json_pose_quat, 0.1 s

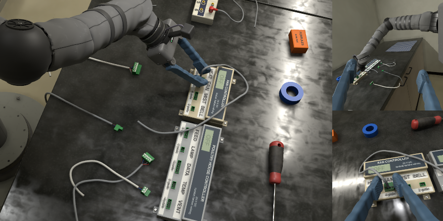R 698 -355 921, 64 -33 -70, -46 -89 0, 21. L 332 123 1189, 5 -100 -7, -92 -2 -38, 124. Camera 416 -922 1858, 16 46 -87, 97 -23 6
{"right": {"position": [0.698, -0.355, 0.921], "rotation": [0.091, 0.895, -0.216, 0.379], "gripper": 0.021}, "left": {"position": [0.332, 0.123, 1.189], "rotation": [0.363, 0.422, -0.597, 0.578], "gripper": 0.124}}

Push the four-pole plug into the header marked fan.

{"right": {"position": [0.698, -0.355, 0.920], "gripper": 0.010}}
